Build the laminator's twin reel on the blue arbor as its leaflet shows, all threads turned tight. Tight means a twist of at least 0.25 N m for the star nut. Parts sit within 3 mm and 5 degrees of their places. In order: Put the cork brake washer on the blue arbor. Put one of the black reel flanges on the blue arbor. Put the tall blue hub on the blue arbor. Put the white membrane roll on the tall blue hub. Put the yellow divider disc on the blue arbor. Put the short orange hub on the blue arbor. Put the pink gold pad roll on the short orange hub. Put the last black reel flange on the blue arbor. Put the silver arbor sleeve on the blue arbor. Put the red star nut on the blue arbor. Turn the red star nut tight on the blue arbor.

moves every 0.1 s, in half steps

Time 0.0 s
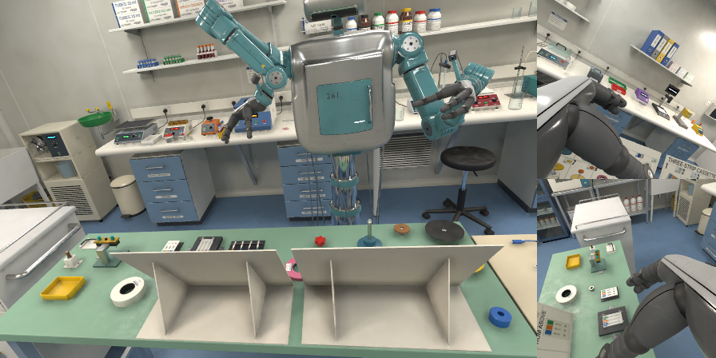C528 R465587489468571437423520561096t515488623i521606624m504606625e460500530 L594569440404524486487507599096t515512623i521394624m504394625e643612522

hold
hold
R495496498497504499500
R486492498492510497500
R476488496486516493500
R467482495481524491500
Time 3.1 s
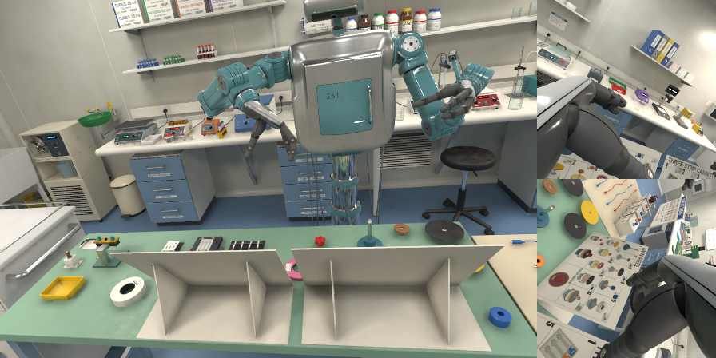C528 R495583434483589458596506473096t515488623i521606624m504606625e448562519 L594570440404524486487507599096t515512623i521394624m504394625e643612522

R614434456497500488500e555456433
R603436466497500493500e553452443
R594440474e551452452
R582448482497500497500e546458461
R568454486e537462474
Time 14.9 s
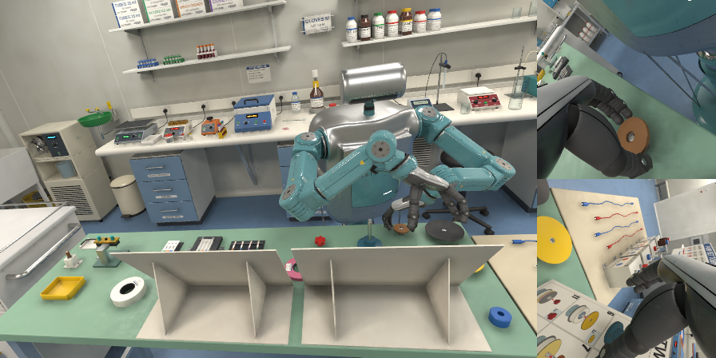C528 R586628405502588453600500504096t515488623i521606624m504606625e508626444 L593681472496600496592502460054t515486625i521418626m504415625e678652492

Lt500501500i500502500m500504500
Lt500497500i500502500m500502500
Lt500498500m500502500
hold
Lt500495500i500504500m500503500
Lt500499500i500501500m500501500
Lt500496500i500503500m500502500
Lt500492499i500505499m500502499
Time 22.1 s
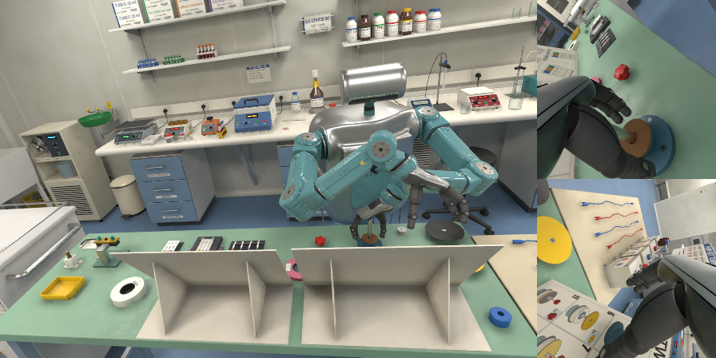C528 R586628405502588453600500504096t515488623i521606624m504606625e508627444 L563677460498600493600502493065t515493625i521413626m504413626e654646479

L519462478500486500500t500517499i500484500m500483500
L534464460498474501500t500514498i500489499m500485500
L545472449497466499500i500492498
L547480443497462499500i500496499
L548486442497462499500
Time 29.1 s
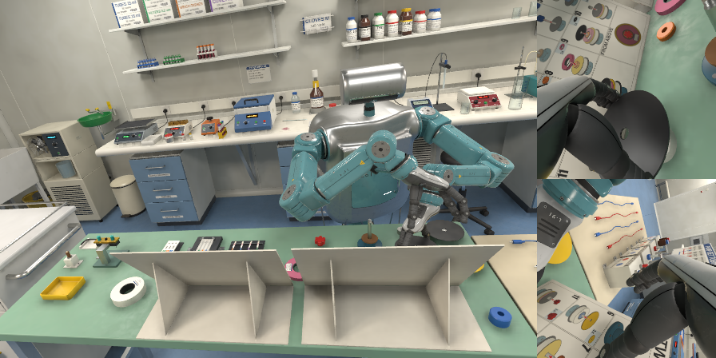C528 R586628405502588453600500504096t515488623i521606624m504606625e508627444 L587671431507599488581501559096t516514622i521388621m504391622e667641480

L500486500
L498468501t500491502m501502501e501476493
L492444510500502500500
L483432521500506500500
L464450545501516502500
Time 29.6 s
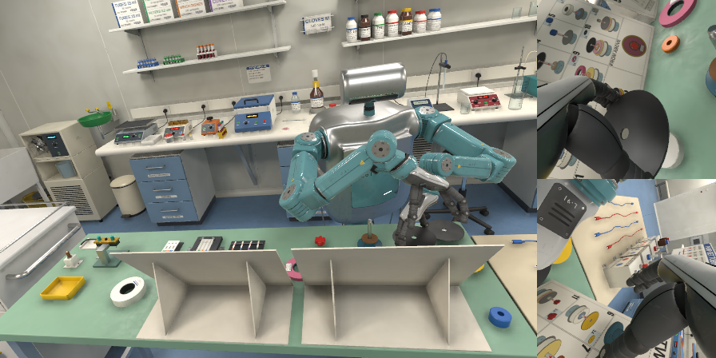C528 R586628405502588453600500504096t515488623i521606624m504606625e508626444 L586661433507599488582501557096t516514622i521388621m505391623e666635478

L445478567503524501500
L434494581503526501500
L434498581503526501500
L436498580503528503500
L441498573505526502500
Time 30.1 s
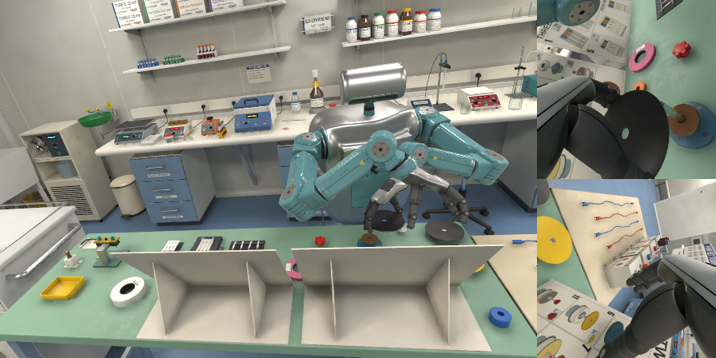C528 R586628405502588453600500504096t515488623i521606624m504606625e508626444 L569658452503599489593502537096t516514622i521388621m505391623e658636476

L456504553503518501500
L474508530502510499500
L489508514500506500500
L497502503501502502500
Lt499492501i498513504m500503500
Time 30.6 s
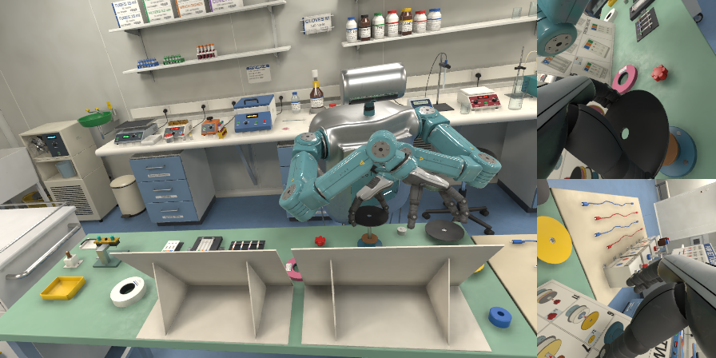C528 R586628405502588453600500504096t515488623i521606624m504606625e508626444 L563659460501599490596502528096t516514622i521388621m505391623e653637475

hold
L500500500
L500504500499500498500
L500508500497500497500
L499512498496500500500
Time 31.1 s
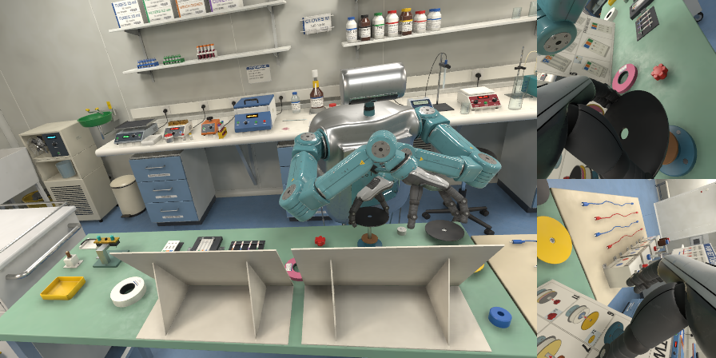C528 R586628405502588453600500504096t515488623i521606624m504606625e508626444 L563660460502599489596501528096t516513621i521388621m504391622e653637475

L500516500
L500518500
L500518500
L500518500
L500518500
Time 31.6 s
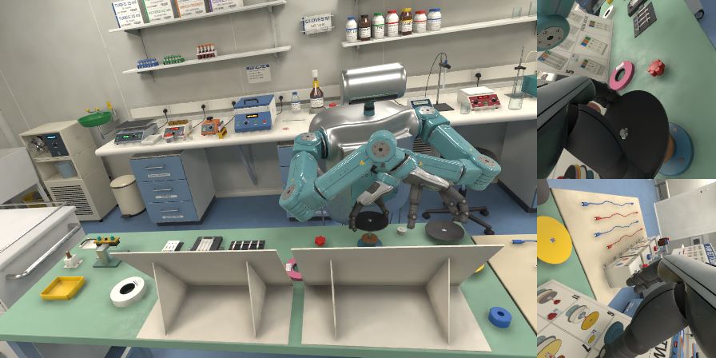C528 R586628405502588453600500504096t515488623i521606624m504606625e508626444 L563664460502599488596502528096t516513621i521388621m504391622e654640476

L500524500
L500536500
L500546500
L500554500
L500552500
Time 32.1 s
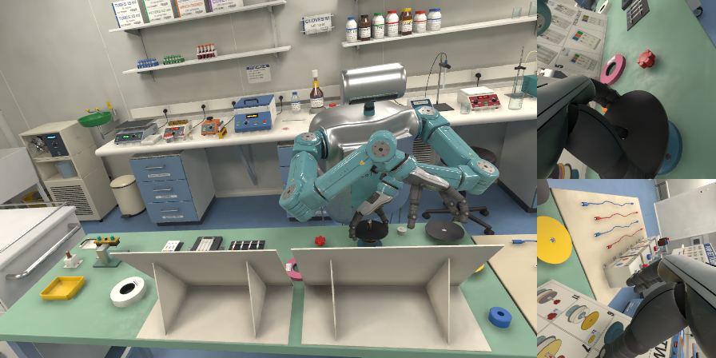C528 R586628405502588453600500504096t515488623i521606624m504606625e508626444 L563674460502599488596502528096t516513621i521388621m504391622e655645478

L500540500e505514506
L500524500t499497501i500507503m500501501
Lt500501500i500500501m500500501
Lt500501499i500499499m500499499
Lt500501499i500499499m500498498
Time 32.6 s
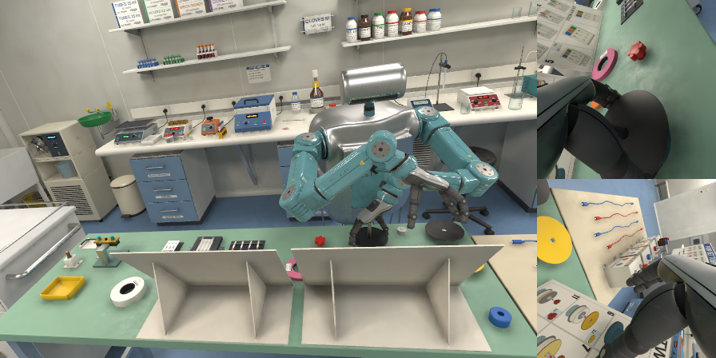C528 R586628405502588453600500504096t515488623i521606624m504606625e508627444 L563680460501599488596502528096t516515621i521386620m504390623e656648479

Lt500501499i500499499m500498498
Lt500502499i500498498m500497498
Lt504509496i500494495m500492496
Lt500509495i500495496
Lt500508496m500494497
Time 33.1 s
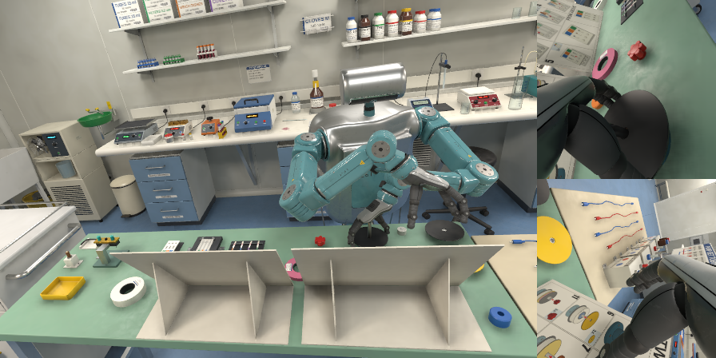C528 R586628405502588453600500504096t515488623i521606624m504606625e508627444 L563680460502599488596502528096t518521618i521383617m504385619e656648479

Lt497503498
Lt498502499m500498499
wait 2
L500498500
hold
L500498500
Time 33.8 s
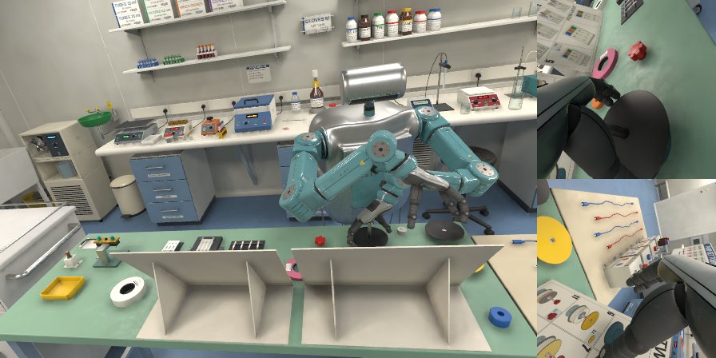C528 R586628405502588453600500504096t515488623i521606624m504606625e508627444 L563680460501599488596502528096t515526615i521380615m504380617e656648479

hold
hold
L509488496499498498500
L521472493497494497500
L536448488494490496500
L549430486492486497500
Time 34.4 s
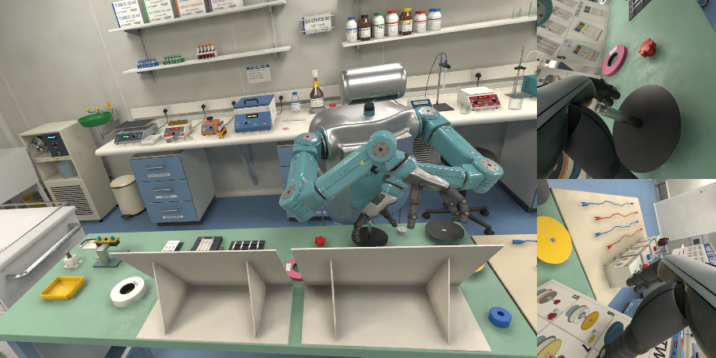C528 R586628405502588453600500504096t515488623i521606624m504606625e508627444 L568672458504599485594501533096t515526615i521380615m504380617e658644479

L556418483489482496500
L560416481489482496500
L562414482491482495500
L563414484493482494500
L563416484492482493500
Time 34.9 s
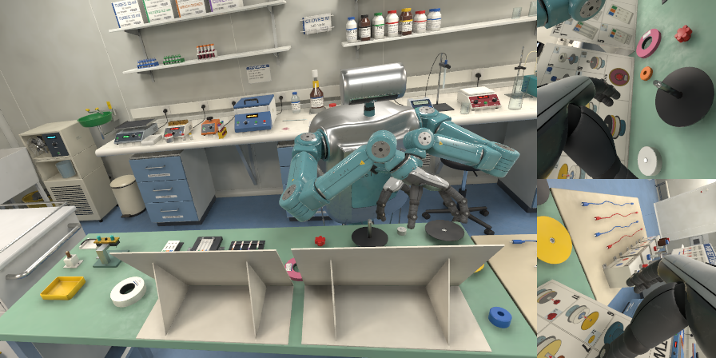C528 R586628405502588453600500504096t515488623i521606624m504606625e508627444 L585650454511597478588501548096t515526615i521380615m504380617e668631478

L563418484490482493500
L564416486490482493500
R502500499t500502501i500498501m500497500 L566416490492482493500
R512502492500506500500t500508501i500492501m500492500 L566416490492482493500
R523506483499512498500t500511501i500489501m500488500 L566418491492482493500
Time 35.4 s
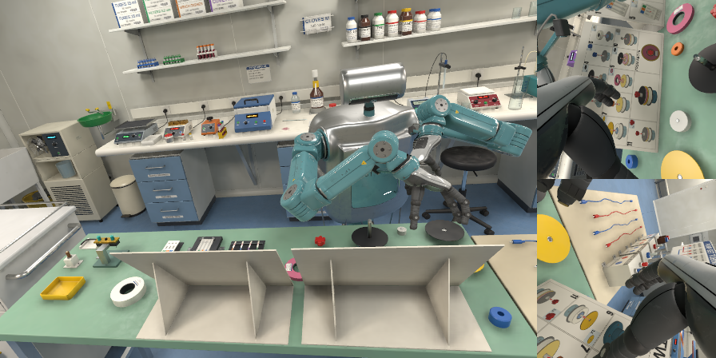C528 R587629404500588453600500501093t515493624i521600626m504601625e509626444 L602628450520594473579501562096t515526615i521380615m504380617e676616480

R544512466499520498500t500512500i500487500m500488500 L567418493492482493500
R560516453499530498500t500512500i500489500m500488500 L566418494494482492500e532428527
R572518445500534496500t500512500i500489500m500488500 L566418496494482492500e537416538
R575518443497536495500t500506500i500497500m500498500 L568418499492482493500e538412549
R574520441498538496500t501518499i500489499m500495499 L566418500492482493500e533426547
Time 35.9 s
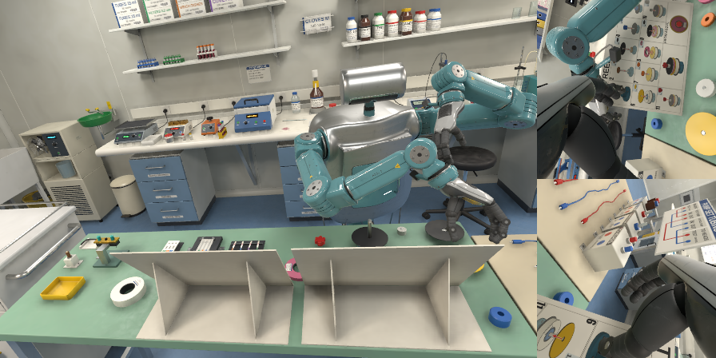C528 R604633391490589455596497473062t515509624i521585625m504587625e525624442 L620606450531590471568500574096t515526615i521380615m504380617e685597488

R574518441497538497500t500503500i500497500m500496500 L560424501494484492500e522430547
R576520441496536495500t500512499i500492499m500494499 L547442501495488494500e517452536
R576524441496536495500t499495500i500502500m500498500 L530464499496492495500e508472523
R568532447496534495500e603462532 L515482500
R554548460497530497500m500500501e592466537 L504494500
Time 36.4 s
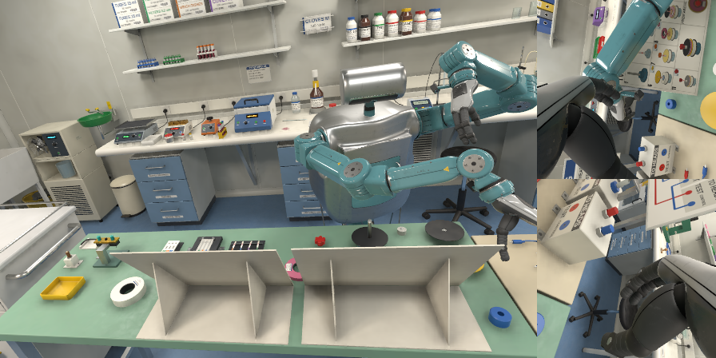C528 R622641377478589459583495444053t515513624i521581625m504582625e552617447 L630595450537588471562500579096t515526615i521380615m504380617e688586496

R519564480495520498500e530498513
R488584503497510497500e462530484
R470598516e430542473
R468596521e437544478
R478572519
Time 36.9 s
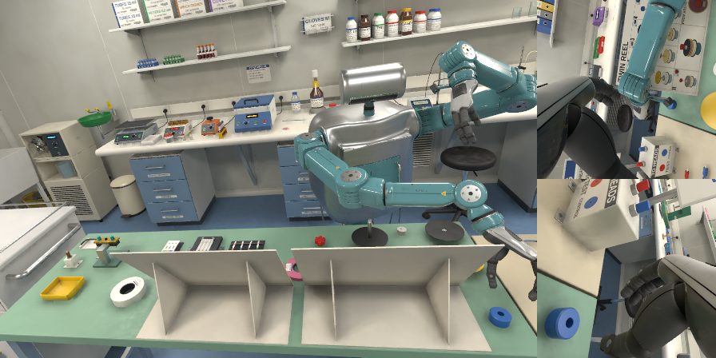C528 R619661378476588459578493438055t515512624i521582625m504582626e547622446 L629595450537588471562500579096t515526615i521380615m504380617e688586496

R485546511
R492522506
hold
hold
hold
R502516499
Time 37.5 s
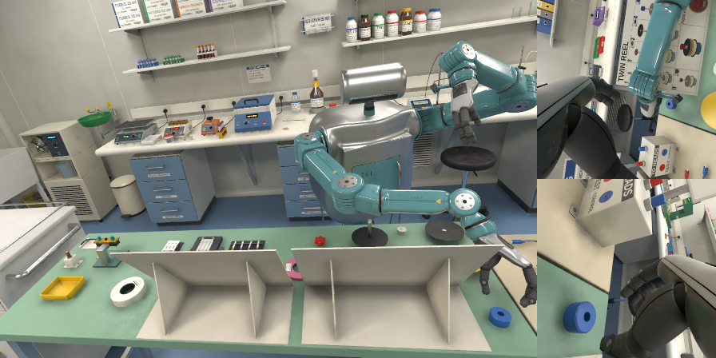C528 R617667380476588459579493439055t515512624i521582625m504582626e543626445 L629595450537588471562500579096t515526615i521380615m504380617e688586496

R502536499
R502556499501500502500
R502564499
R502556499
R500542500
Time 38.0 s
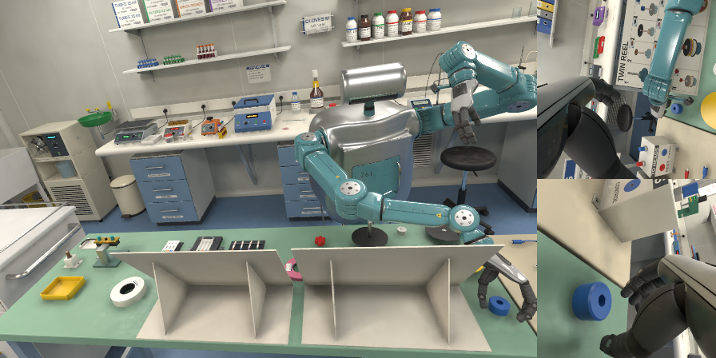C528 R617679380476588460579494438055t515512624i521582625m504582626e545632447 L629595450537588471562500579096t515526615i521380615m504380617e688586496

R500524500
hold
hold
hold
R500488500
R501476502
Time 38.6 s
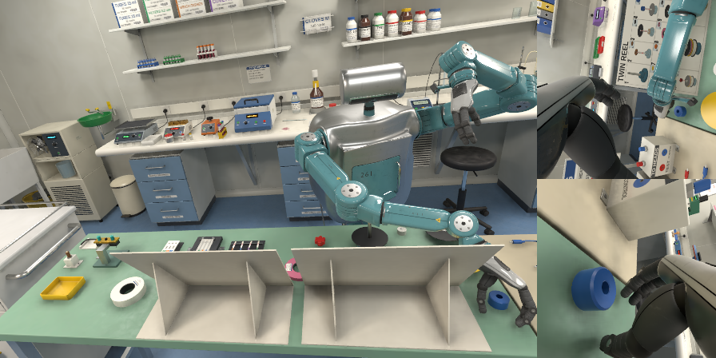C528 R617682379476588459579493439055t515512624i521582625m504582626e546634447 L629595450537588471562500579096t515526615i521380615m504380617e688586496

R507460515
R515456528
R525472544
R530498550e507496501
R526522543
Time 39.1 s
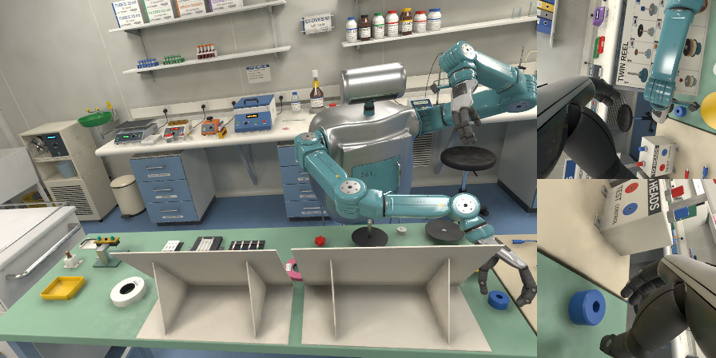C528 R622675388476588459579493439055t515512624i521582625m504582626e546631447 L629595450537588471562500579096t515526615i521380615m504380617e688586496

R517536527500500500500
R509538514
R502530504
R499516498
hold
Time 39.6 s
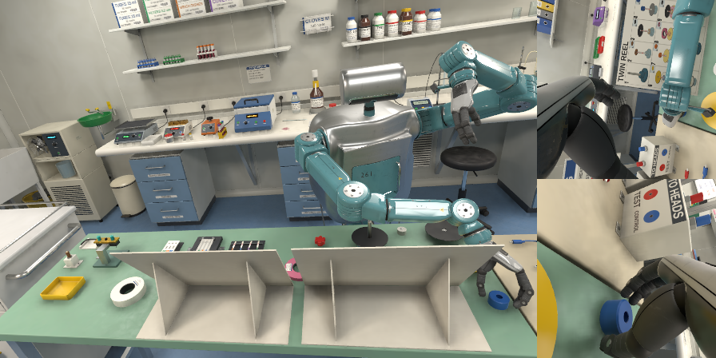C528 R624683391476588459579493439055t515512624i521582625m504582626e547635448 L629595450537588471562500579096t515526615i521380615m504380617e688586496

R500502500
hold
hold
Rt500506500i500495500m500495499
hold
Ri500495500m500495500
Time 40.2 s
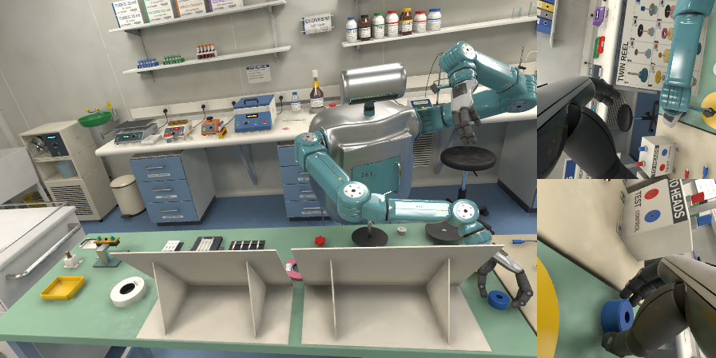C528 R624683391476588459579493439046t515516624i521578625m504578625e547635448 L629595450537588471562500579096t515526615i521380615m504380617e688586496

Rt500504500i500495500m500496500
Rt500504500i500496500m500496500
Ri500496500m500495500
Rt500504500i500496500m500496500
Rt500499500i500496500m500501500
Rt500501500i500501500m500499500
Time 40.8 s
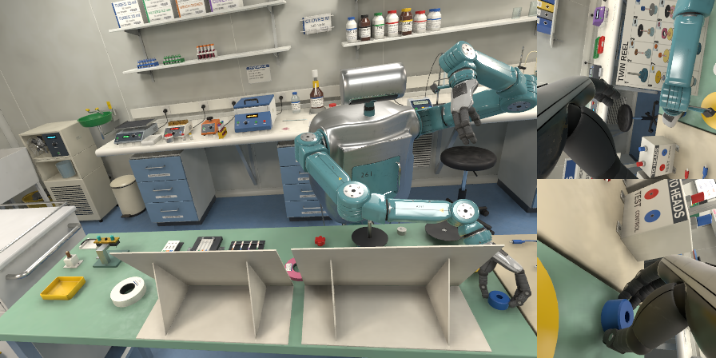C528 R624683391476588459579493439039t515519624i521572625m504573625e547635448 L629595450537588471562500579096t515526615i521380615m504380617e688586496

Rt501505500i500499500
Rt501510498i500496499m500496499
Rt501508499i500496499m500497499
R500494500t500508499i500495499m500496499
R500482500t500507499
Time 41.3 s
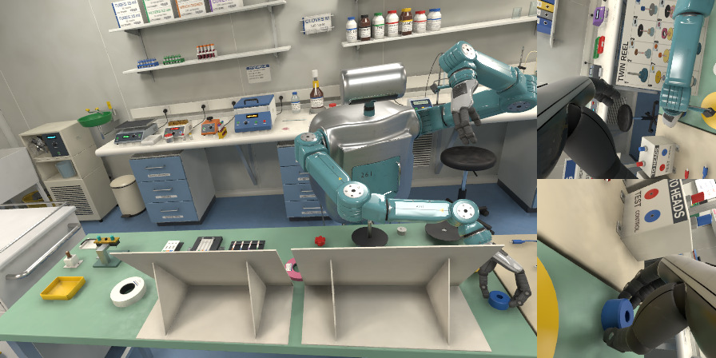C528 R624682391476588459579493439038t515520624i521572625m504573625e547635448 L629595450537588471562500579096t515526615i521380615m504380617e688586496

R500462500
R500438500
R500420500
R500410500
R500410500e499448494
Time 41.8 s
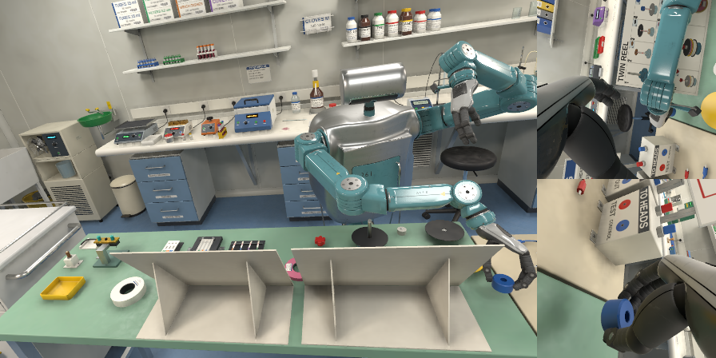C528 R624666391476588459579493439037t515520624i521572625m504573625e546627446 L629595450537588471562500579096t515526615i521380615m504380617e688586496

R500414500
R500428500
R501450502
R500472500
hold
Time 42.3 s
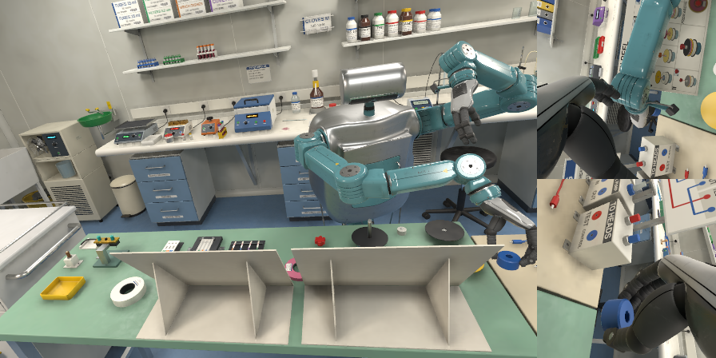C528 R624650392476588459579493439037t515520624i521572625m504573625e547618446 L629595450537588471562500579096t515526615i521380615m504380617e688586496

R500498500
hold
hold
R500492500t500508498
R500480500i500495499m500496499
R500466500
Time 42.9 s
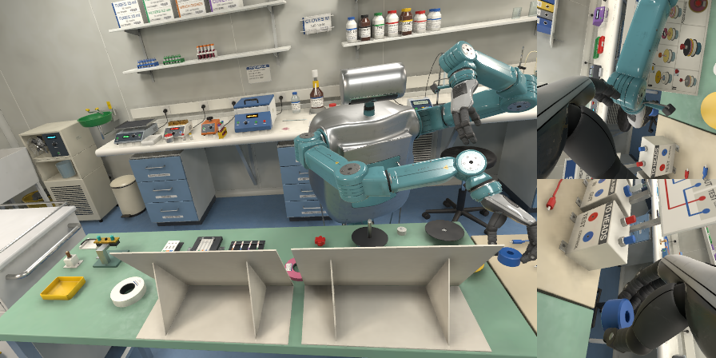C528 R624647392476588459579493439037t515520624i521572625m504573625e547617446 L629595450537588471562500579096t515526615i521380615m504380617e688586496

R500458500t500509499
R500460500
R500472500
R500486500i499495499
hold
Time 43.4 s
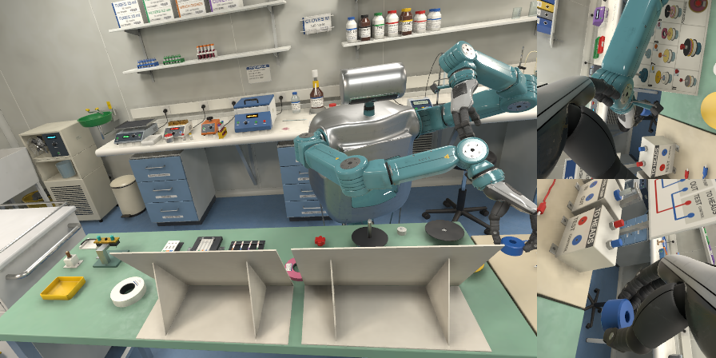C528 R624640392476588459579493439037t515520624i521572625m504573625e548613446 L629595450537588471562500579096t515526615i521380615m504380617e688586496

Rt500510498i499494499
hold
hold
B497498500
B490492500
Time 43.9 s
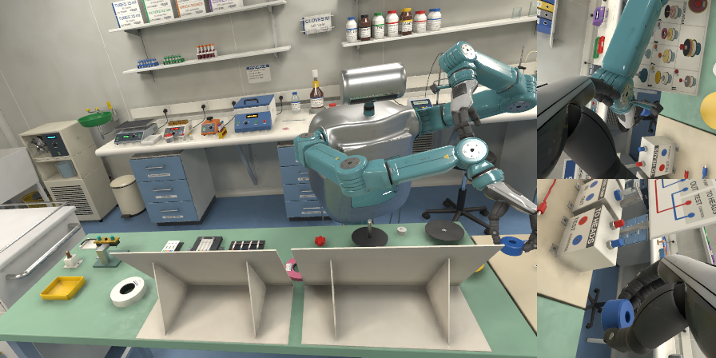C528 R623640392476588459579493439037t515520624i521572625m504573625e548613446 L629595450537588471562500579096t515526615i521380615m504380617e688586496

B479485499
B468477499
L495498504500498500500 B460471499
B455466499
B452464499
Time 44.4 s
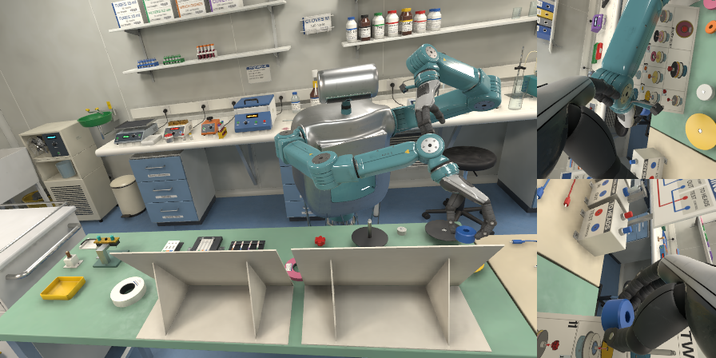C528 R603640408476588459578493438037t515520624i521572625m504573625e530613461 L609595466537588471561500579096t515526615i521380615m504380617e670586510

B451464499
B453466499
B458470499
B466475500
B476482500
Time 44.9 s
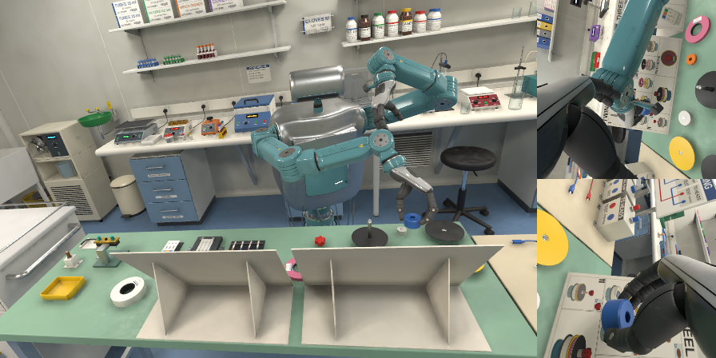C528 R581639427476588459578493438037t515520624i521572625m504573625e507613480 L586594485537588471562500579096t515526615i521380615m504380617e647586529

B486490500
hold
hold
L504500498
hold
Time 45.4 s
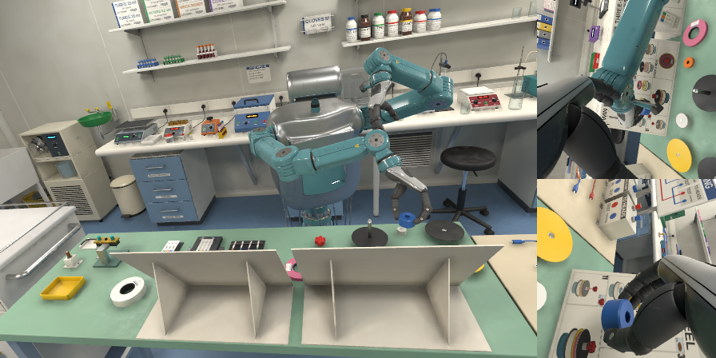C528 R579640428476588459578493438037t515520624i521572625m504573625e504613483 L585595486537588471562500579096t515526615i521380615m504380617e644586532

hold
hold
hold
L509500491500498500500
L520500482500494500500
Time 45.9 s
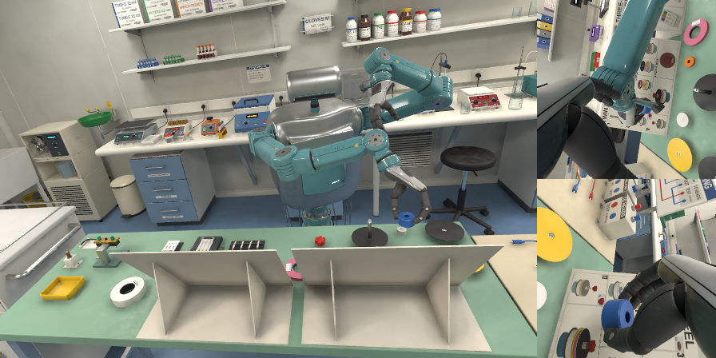C528 R579640428476588459578493438037t515520624i521572625m504573625e504613483 L586594485537588471561500579096t515526615i521380615m504380617e644586532

L540502466500488500500
L553502452500484500500
L561500446500484500500
L559500446500484500500
L547500459500486500500
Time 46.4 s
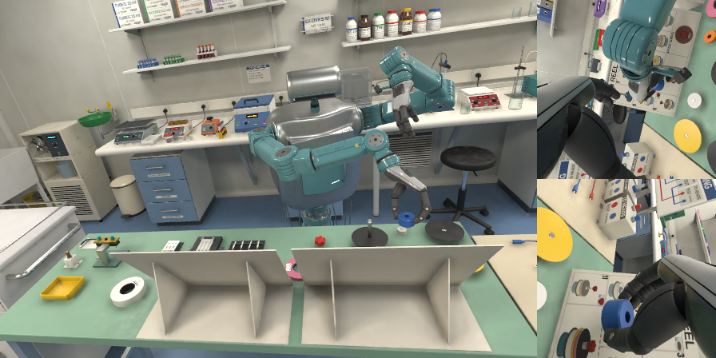C528 R579640428476588459578493438037t515520624i521572625m504573625e504613483 L599595474540589477550500586096t515526615i521380615m504380617e647589533

R499500503 L529500473499492498500
R493504514500494500500 L514500487499496498500
R485510529500486500500
R469518552500476500500
R459526574501468502500
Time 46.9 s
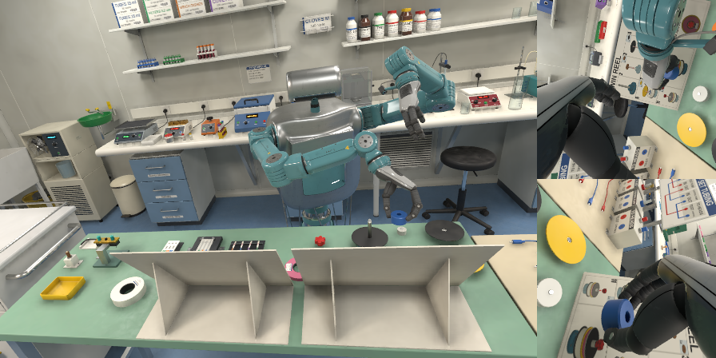C528 R576642434480588457584493446037t515520624i521572625m504573625e495616481 L603595471542588478547500588096t515526615i521380615m504380617e647590533

R453530585501462502500
R453532590503460501500e414526496
R454532587503462503500
R457530584502464504500t499510498i500494499m501495499
R469528561501472502500
